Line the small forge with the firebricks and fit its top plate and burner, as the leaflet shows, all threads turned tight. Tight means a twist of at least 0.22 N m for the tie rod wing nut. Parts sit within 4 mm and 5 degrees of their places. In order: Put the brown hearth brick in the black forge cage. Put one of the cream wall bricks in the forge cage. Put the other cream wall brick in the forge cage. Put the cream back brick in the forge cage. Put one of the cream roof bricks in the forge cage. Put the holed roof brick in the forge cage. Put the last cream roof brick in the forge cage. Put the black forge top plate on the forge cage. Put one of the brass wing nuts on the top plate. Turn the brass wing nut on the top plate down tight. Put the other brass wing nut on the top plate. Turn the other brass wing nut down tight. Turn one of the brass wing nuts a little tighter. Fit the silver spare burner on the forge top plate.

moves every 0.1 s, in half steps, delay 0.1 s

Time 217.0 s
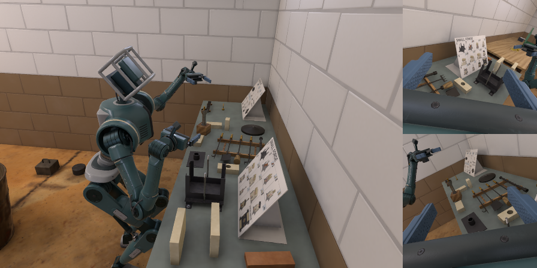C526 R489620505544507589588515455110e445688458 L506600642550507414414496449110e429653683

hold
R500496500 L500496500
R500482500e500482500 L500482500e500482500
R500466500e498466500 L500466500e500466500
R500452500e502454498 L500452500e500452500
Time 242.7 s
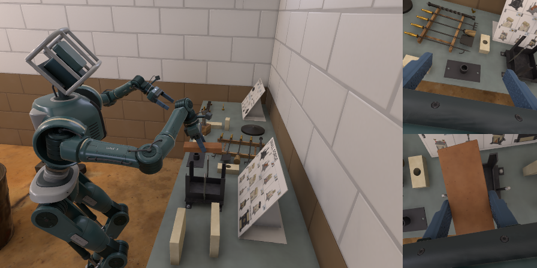C526 R508643505542591499498500400055e460615438 L462621591583555488485500401110e360627632

R522584490500512498500
R518572493500510498500
R513552496
R509532498500504500500
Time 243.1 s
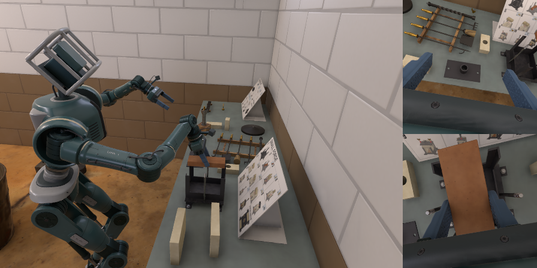C526 R512661504542590496490500400055e459623438 L462621591583555488485500401110e360627632

R504512499
hold
hold
R498496500
hold
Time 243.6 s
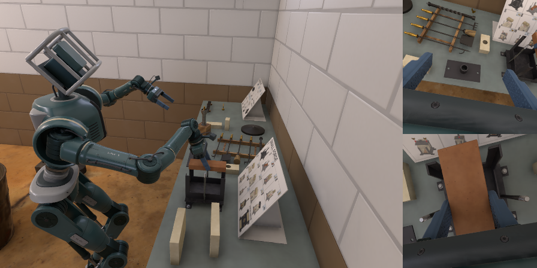C526 R513664503542591496489500401055e458625438 L462621591583555488485500401110e360627632

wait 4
R494528501
R491562502500498502500
R492586500
R498584500500500500500
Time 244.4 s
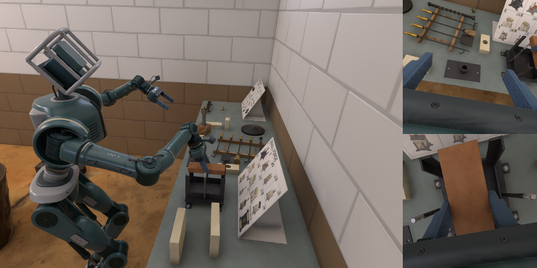C526 R512670504542591496489500401055e457628438 L462621591583555488485500401110e360627632

R498576500
R500562500
R500546500
R502534500
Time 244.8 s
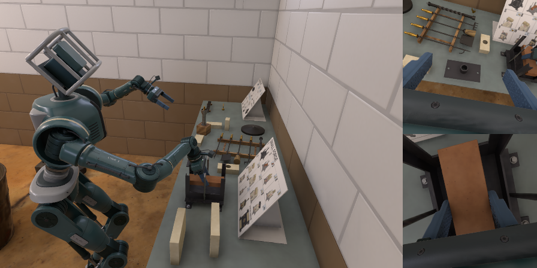C526 R512687504541591496489500401055e455635438 L462621591583555488485500401110e360627632

R502516500
hold
hold
hold
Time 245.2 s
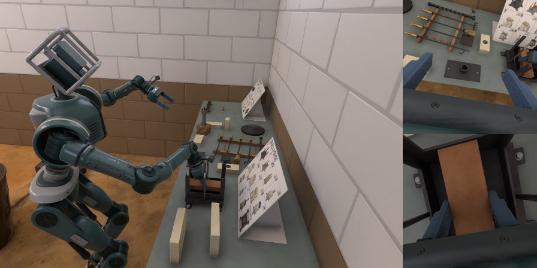C526 R512692504541591496490500401055e454637439 L462621591583555488485500401110e360627632

R500498500
R500502500
R500508500502500500500
R500510500
R500508500
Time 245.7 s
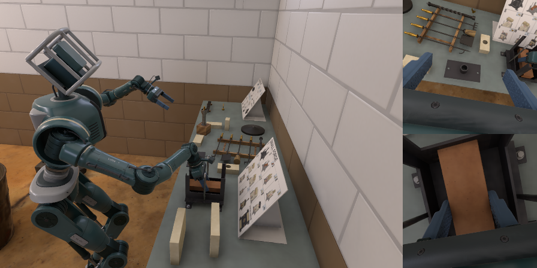C526 R512694504541591497490501401055e454638439 L462621591583555488485500401110e360627632

R500506500
R500508500
R500510500
R500508500
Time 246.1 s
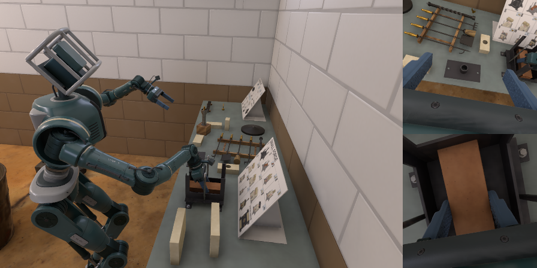C526 R512696504541591497490501401055e454639439 L462621591583555488485500401110e360627632

R500508500
R500508500
R500510500
R500508500
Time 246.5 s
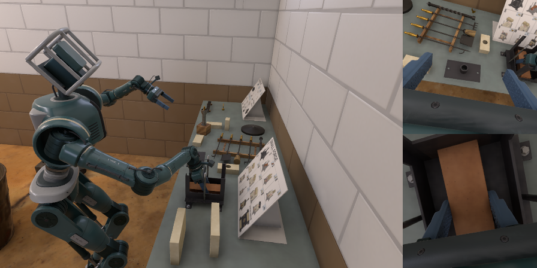C526 R512698504541591497490501401055e453640440 L462621591583555488485500401110e360627632

R500498500
hold
hold
hold
hold
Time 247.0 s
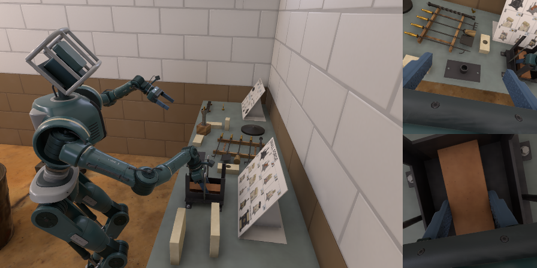C526 R512698504541591497490501401055e453640440 L462621591583555488485500401110e360627632

hold
R500500498500500500510
R500500498500500500504
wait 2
R500496500
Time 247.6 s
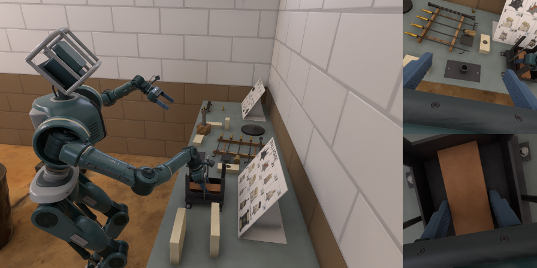C526 R513698504541591497490501401059e453640439 L462621591583555488485500401110e360627632

R500478500
R500458500
R498442502
R500432500
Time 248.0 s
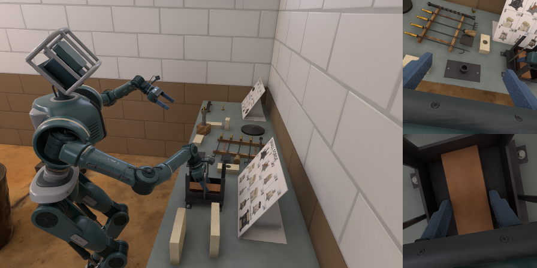C526 R513693503541591497490501401059e454638439 L462621591583555488485500401110e360627632

R500420500
R500412500
R500412500
R500420500
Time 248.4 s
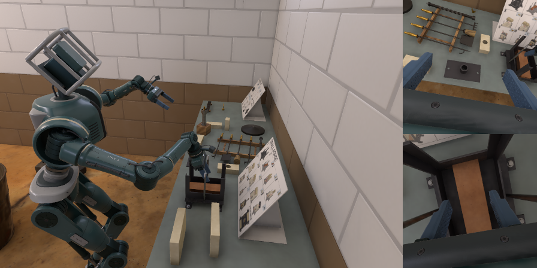C526 R513677503541591497490501401059e456631437 L462621591583555488485500401110e360627632

R500440500
R502460500
R500482500
hold
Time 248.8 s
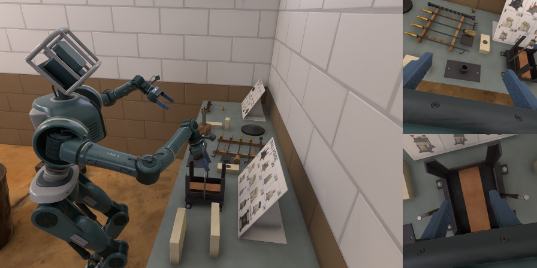C526 R513664503541591496490501401059e458625437 L462621591583555488485500401110e360627632

R500500500
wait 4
R500502502
hold
hold
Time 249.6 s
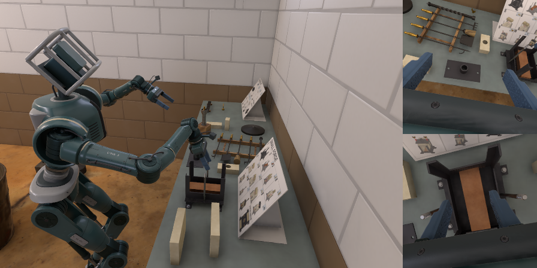C526 R513663503541591496490501401059e458625438 L462621591583555488485500401110e360627632

hold
R501462496500490492500 L506514471500514500500
R498426489500478482500 L514528442502528502500
R488404469501466474500 L519542414501540504500
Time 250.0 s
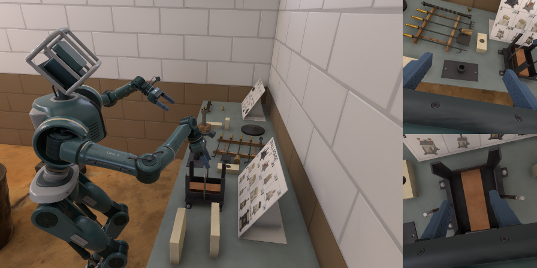C526 R513658503545589498495501400059e458624437 L463623587582555482479500402110e361628631

R476406444502460470514 L520548400501548504485
R465414422504458468500 L520552392501552504500
R455426409504458468540 L520552392502554502460
R450434402506458471538 L520552392502554502466
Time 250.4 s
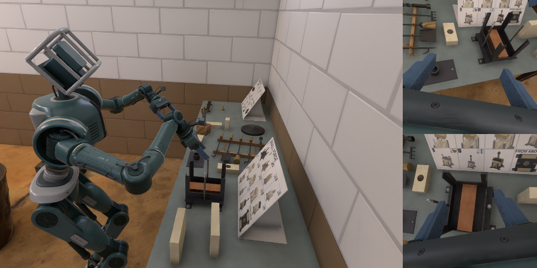C526 R507639490562577516523501403076e454619416 L467633566569557456446500416095e372637627

R448434402510460471500 L517552395504552503500
R451440411511462474500 L515546407504546503500
R456448422511466476500 L511538423504538503500
R469460443509476484500 L509528445502528502500
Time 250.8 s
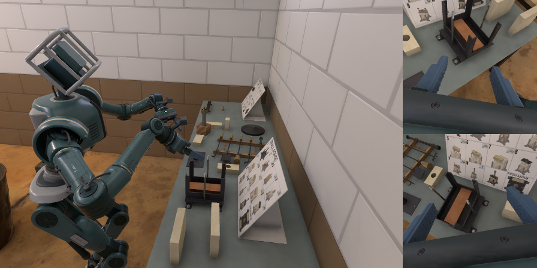C526 R497626470569561539550500413110e432615386 L471643545548559436420500440066e387644618

R479472463506484489500 L505518464500520500500
R489486482503492495500 L503510484
R497496493 L501504494500502500500
hold
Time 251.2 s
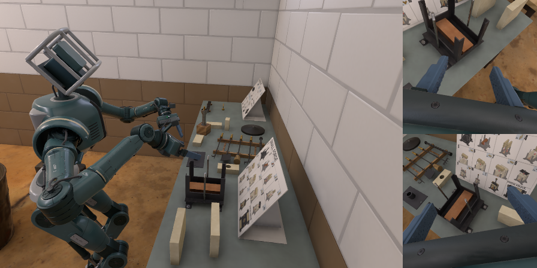C526 R493621464568554549558500419110e416610375 L472646538540560431413500450066e393646613

hold
R500500500
hold
B500499500
B499496500
B499491500
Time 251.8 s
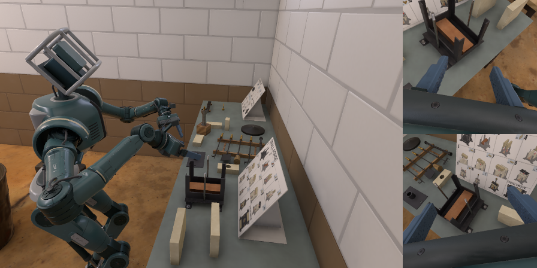C526 R494621463568555549558500419110e416610375 L472647538540560431413500450066e393646613

B498485500
B498480500
B497476500
B497473501
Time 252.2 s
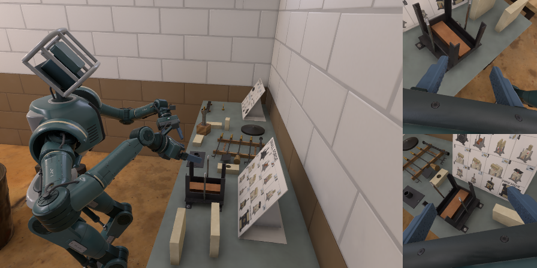C526 R494621457568555548558500419110e417610370 L473647531540560431413500450066e393646607

B496469501
B496466501
B496464500
B496463500
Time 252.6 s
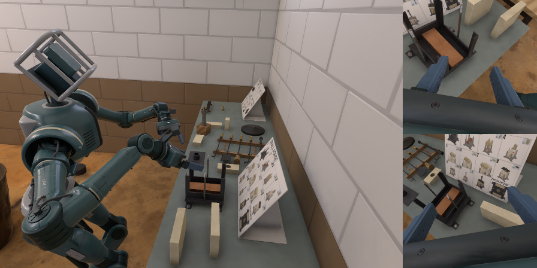C526 R496621443568555549558500419110e418610357 L474647518540560431414500450066e395646594

B495463500
B495462501
B495463501
B496464500
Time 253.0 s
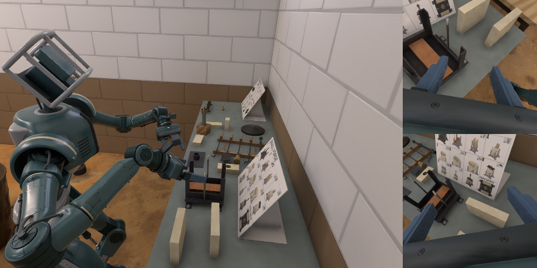C526 R498621428568555549558500419110e420610341 L476647502540560431414500450066e396646578

B496466500
B496468500
B496472501
B497475500
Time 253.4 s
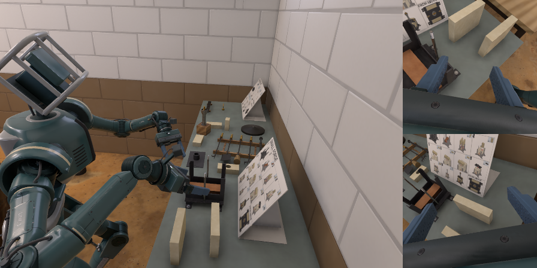C526 R500621413568555549558500419110e422610326 L478647488540560431414500450066e398646564

B498479500
B498484500
B499489501
B499494500
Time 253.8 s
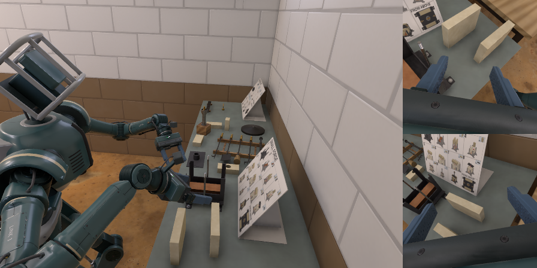C526 R501621405568555549558500419110e423610317 L479647480541560431414500450066e399646555

hold
hold
hold
hold
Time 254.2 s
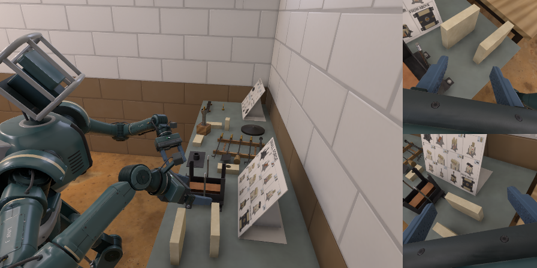C526 R501621404568555549558500419110e423610316 L479647479541560431414500450066e399646553

hold
L505516466500516500500
L510534433502534500500
L516548403504548503500
L516554391504554503500
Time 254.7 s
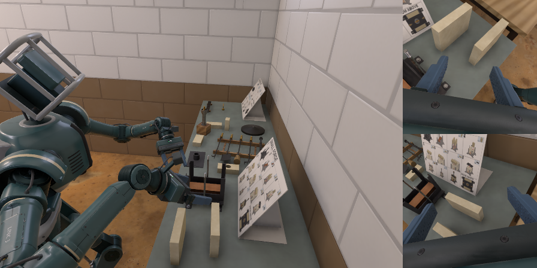C526 R501621404568555549558500419110e423610316 L480650472532560427408500460066e404648549

L514554393502552500500
L511546406502546500500
L510534433502536500500
L507522456502524498500
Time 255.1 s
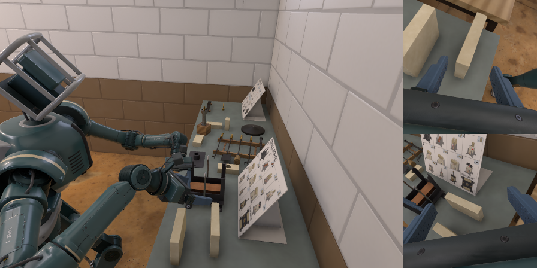C526 R501621404568555549558500419110e424610316 L483661451502562421400499496066e420648531

L504512480
L501504494500502500500
hold
hold
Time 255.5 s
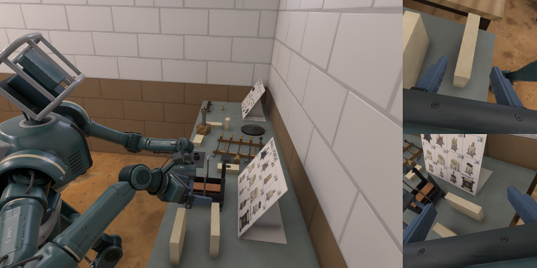C526 R501621404568555549558500419110e424610316 L484664445494562422400500508066e424647524

L502516472500500500497
L503532445500502500500
L500540439500504500494
L500536451498502500494
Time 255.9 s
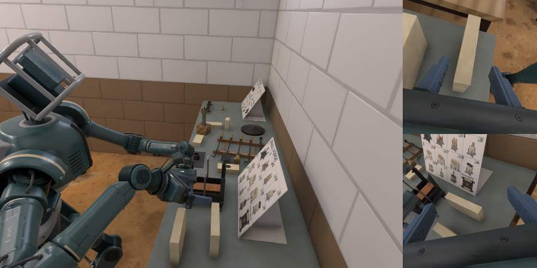C526 R501621404568555549558500419110e423610316 L484667439493562422400500508063e425647520

L499536463
L500534471500500500497
L499532475
L498528479
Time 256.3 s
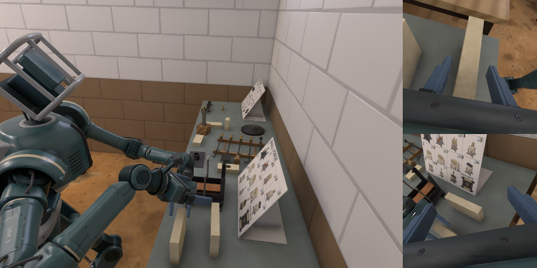C526 R501621404568555549558500419110e424610316 L484675430492561421400500509054e426650514

L498516489
L500506498
hold
L500500500
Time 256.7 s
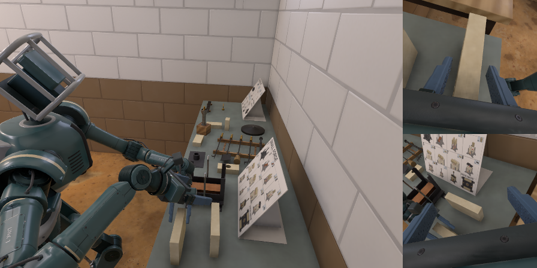C526 R501621404568555549558500419110e424610316 L484679428492562422400500509054e425651511

L500500500500500498460
L500500500500500498460
L500500500500500500460
L500500500500500502460
